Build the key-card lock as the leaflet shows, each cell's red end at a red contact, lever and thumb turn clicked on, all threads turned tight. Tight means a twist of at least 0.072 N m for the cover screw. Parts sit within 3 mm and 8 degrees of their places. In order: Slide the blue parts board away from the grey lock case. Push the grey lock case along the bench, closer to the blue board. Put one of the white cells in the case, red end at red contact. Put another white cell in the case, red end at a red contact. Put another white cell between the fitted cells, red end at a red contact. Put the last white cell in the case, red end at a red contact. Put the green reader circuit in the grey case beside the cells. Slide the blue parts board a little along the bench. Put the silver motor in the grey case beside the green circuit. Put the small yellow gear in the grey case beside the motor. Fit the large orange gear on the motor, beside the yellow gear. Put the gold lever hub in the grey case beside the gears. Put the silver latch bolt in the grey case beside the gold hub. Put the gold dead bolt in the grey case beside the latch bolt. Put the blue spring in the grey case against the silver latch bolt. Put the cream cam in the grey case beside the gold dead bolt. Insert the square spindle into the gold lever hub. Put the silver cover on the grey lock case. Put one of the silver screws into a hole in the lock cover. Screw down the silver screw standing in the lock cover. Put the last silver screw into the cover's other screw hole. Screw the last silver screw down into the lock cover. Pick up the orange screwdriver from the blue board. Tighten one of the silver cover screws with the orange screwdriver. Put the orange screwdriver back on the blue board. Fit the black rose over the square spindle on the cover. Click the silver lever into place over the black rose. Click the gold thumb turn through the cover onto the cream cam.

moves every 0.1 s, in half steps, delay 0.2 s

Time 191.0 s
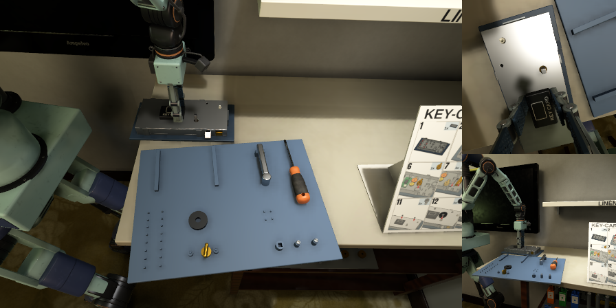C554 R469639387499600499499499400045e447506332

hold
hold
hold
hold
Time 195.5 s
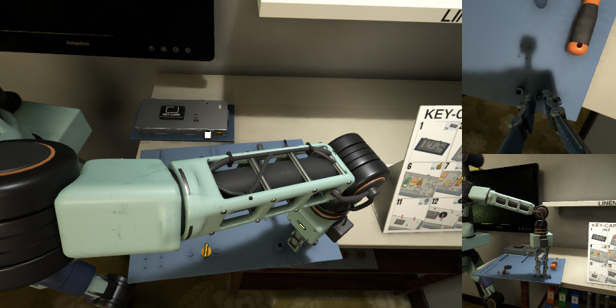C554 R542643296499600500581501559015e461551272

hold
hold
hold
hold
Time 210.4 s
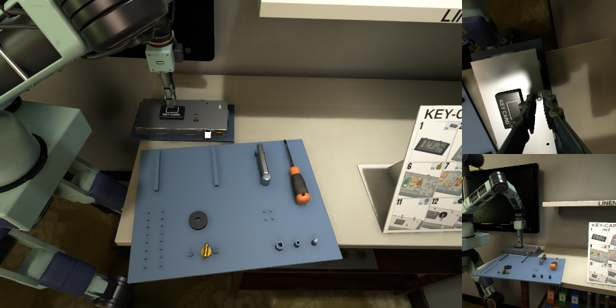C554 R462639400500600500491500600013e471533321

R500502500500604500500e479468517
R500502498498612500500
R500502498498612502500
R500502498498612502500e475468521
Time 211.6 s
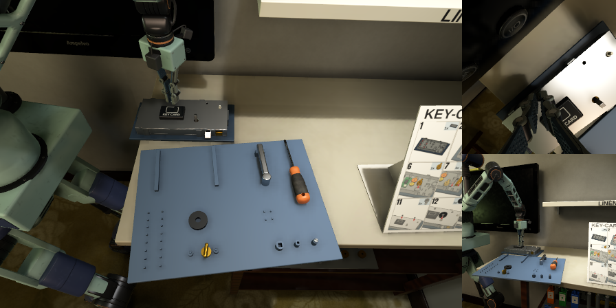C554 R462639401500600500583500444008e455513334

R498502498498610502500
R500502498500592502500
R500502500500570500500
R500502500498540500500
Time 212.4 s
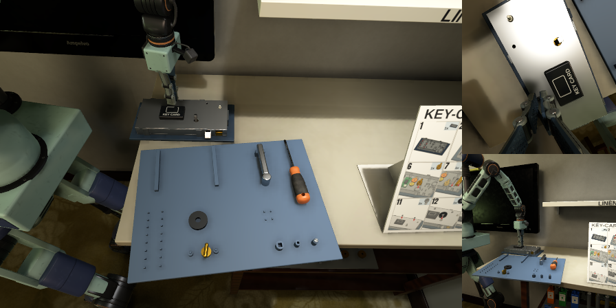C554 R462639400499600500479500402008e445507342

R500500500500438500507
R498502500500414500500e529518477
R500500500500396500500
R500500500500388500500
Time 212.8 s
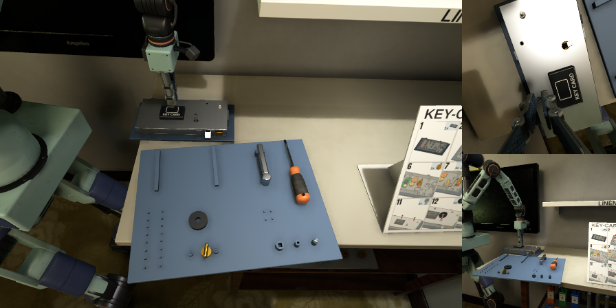C554 R462639400499600499501499400015e447507341

R500502502500388500500e535526473
R498500500502388498500
R500500500502390500500
R498500500500388500500e537534474
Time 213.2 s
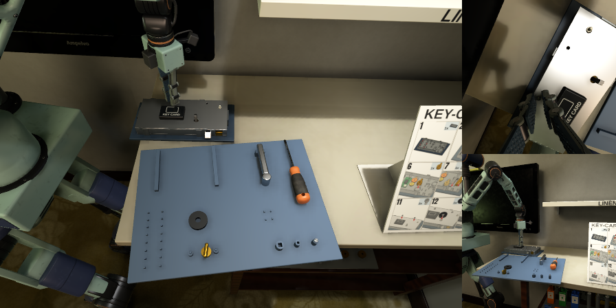C554 R462640400500600499574499433015e454513335

R500502500500388498500
R500502500500388498500
R498500500500388500500e531536477
R498500500500388500500
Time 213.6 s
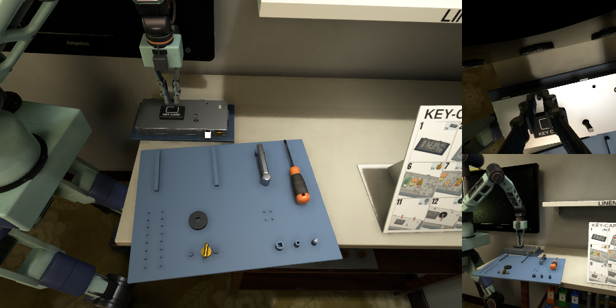C554 R462640400501600499599499511015e461519329

R498500500500388500500e527538477
R498500500500388498500
R500500500500392498500e525538481
R500500500500408500500
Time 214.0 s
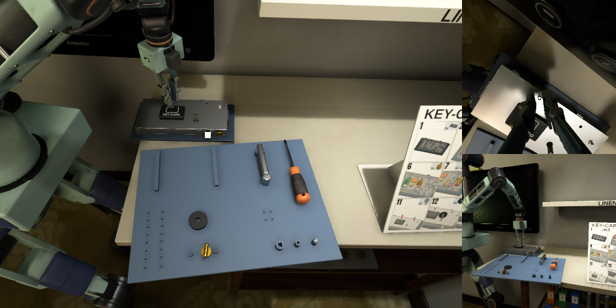C554 R462639400501600500556500583015e468527324

R500502500500434500485
R500502500500488500500
R498500500500544500500
R500500500500584500500e484474511
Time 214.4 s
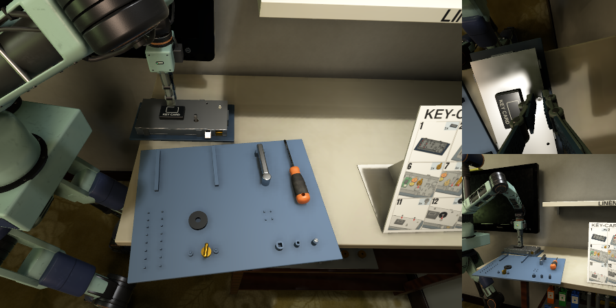C554 R462640400501600500491500600015e472534321

R502500498500604502500
R502500498500610502500
R502500498498612500500e475462521
R502500498498614500500
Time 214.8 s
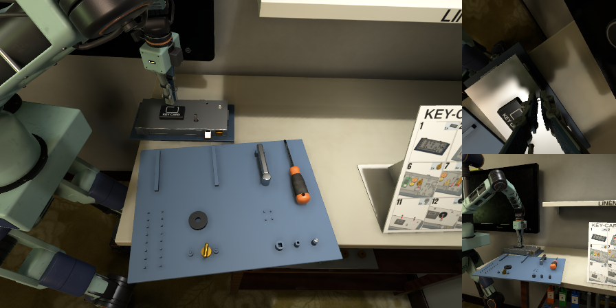C554 R462640401500600500544499590008e469529323

R502500496498612502500
R502500496498612502500e471468525
R500500496498612502500
R500500496498612500500e469470527
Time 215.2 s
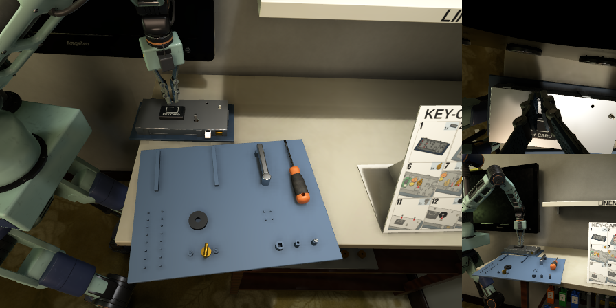C554 R462640401500600500597500526008e463521328

R500500496496614502500
R500500496498612502500
R500500496498612500500
R500500496498612500500e469476527
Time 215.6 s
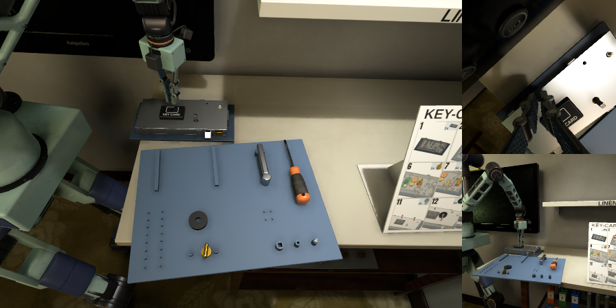C554 R462640401500600500583500444008e456514333

R500500498498610502500
R500500498500594502500
R500500498500572500500
R500500500500540500500
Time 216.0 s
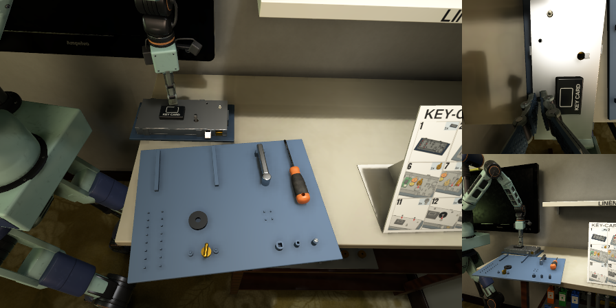C554 R463640401499600500513500401008e449509339

R500500500500514500500
hold
hold
R500500500500470500510
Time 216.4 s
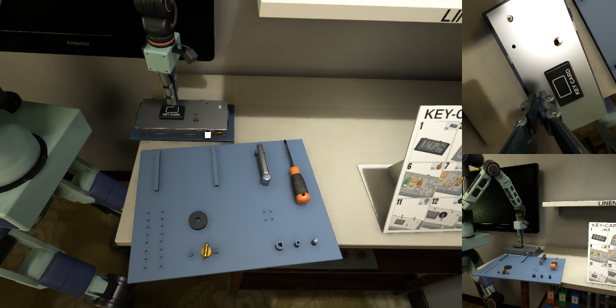C554 R462640400499600500479500402008e446507342

R500498500500438500507e521514483
R500498500500414500500
R498498500500396500500
R498498498500390500500e533522473
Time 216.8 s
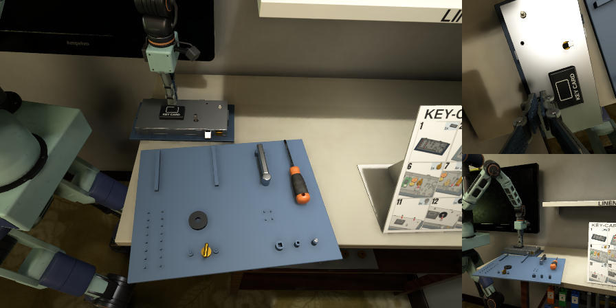C554 R463640401499600500501500400008e448508340

R498498498500388500500
R500500500502388500500e535528471
R498502502502388500500
R498502500500388498500e533534473
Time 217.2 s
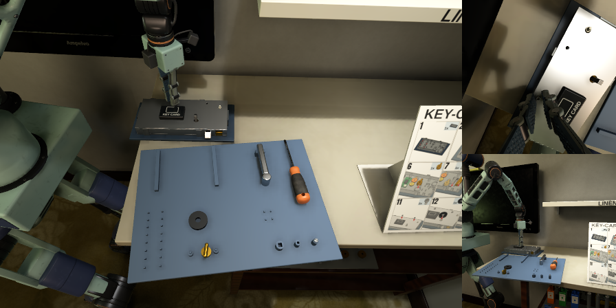C554 R462639400500600499574499432015e454513335

R498500500500388498500
R500500500500388500500
R500500498500386500500
R498500500500388498500e529538477
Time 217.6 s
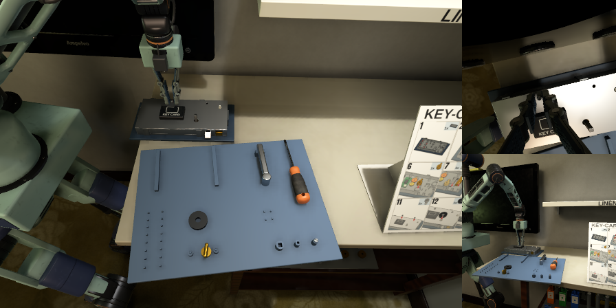C554 R462639401501600499599499511015e462520329

R498500500500390498500
R498502500500388500500
R500502500500390500500
R500500500500406500500e521532485
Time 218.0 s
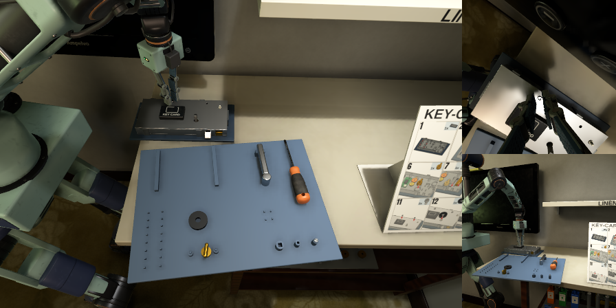C554 R462639400501600500557500582015e468528324

R500500500500434500485
R500502500500490500500
R500502500500544500500
R500500500500582500500e486474509
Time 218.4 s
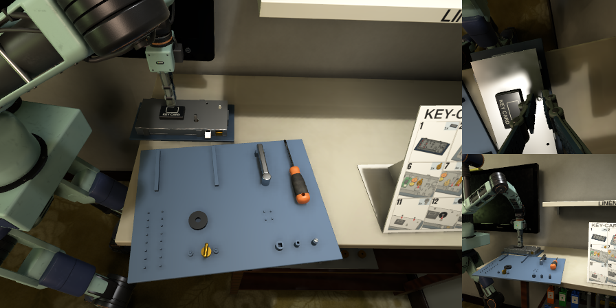C554 R462640400501600500491500600013e472534321

R500500500500604500500
R500500498500612500500e475464519
R500500498498612502500
R502500498498612502500
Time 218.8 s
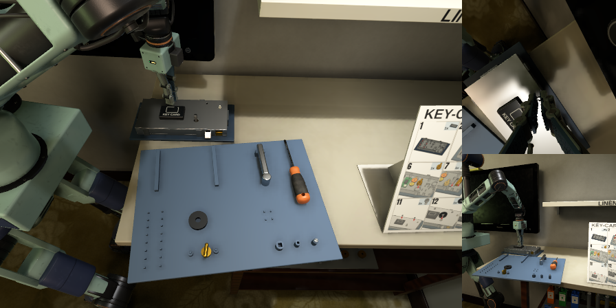C554 R462640401501600500543499590007e469529323

R500500498498614502500e473466523
R500500496498612500500
R500502496498612500500
R500502496498612502500e471470525
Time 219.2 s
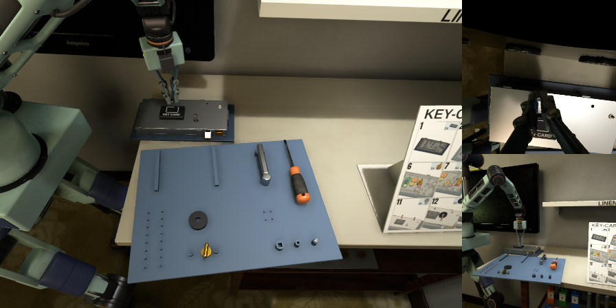C554 R462640401500600500597500526007e463521328

R500502496498612502500
R500502496498612502500e471474527
R500502498498610500500
R500502498498612502500
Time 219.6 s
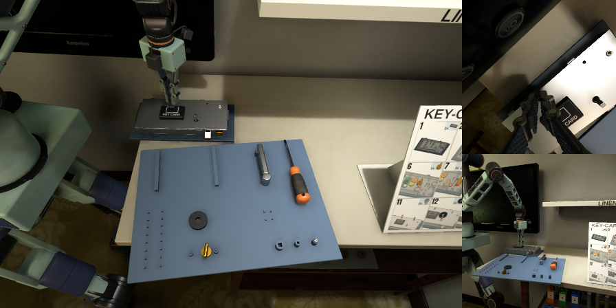C554 R462640401500600500583500444007e456514333

R500502498498608502500e471482525
R502502498498594500500
R502502498498572500500
R502502500500540500500
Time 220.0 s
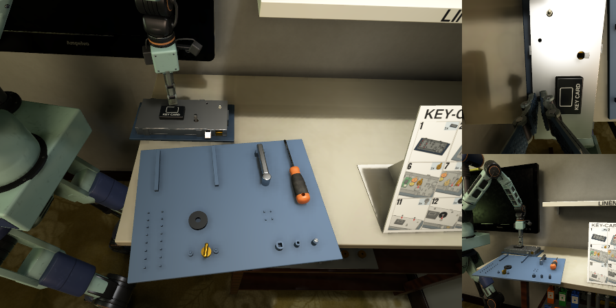C554 R462640401499600500513500401007e449509339

hold
hold
R500500500500470500510
R500500500500440498507e519512485
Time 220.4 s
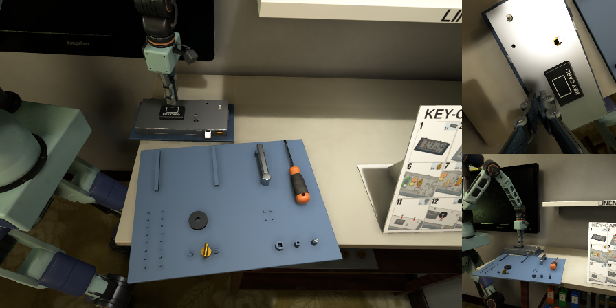C554 R462640400499600500479500402007e446507341

R500500500500414498500
R498500500500394500500
R498500502500388500500e535524473
R500500500500390498500
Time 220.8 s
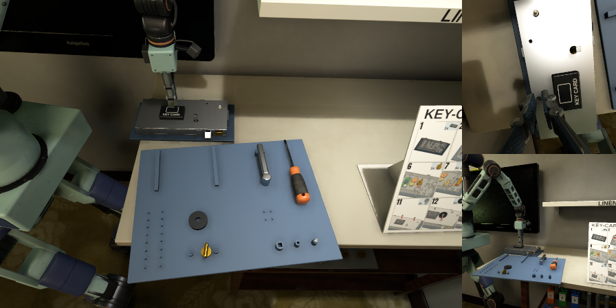C554 R462640400499600500518500402015e449509338

R500500500500388498500
R498500500500388500500e535532473
R498500500500388500500
R500500500500388500500
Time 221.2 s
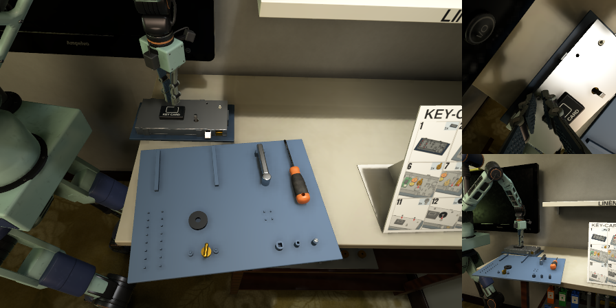C554 R462639400500600499586499450015e456514333

R498500500500388500500e531536475
R500502500500388500500
R500502500500388498500e529538477
R498500500502388498500
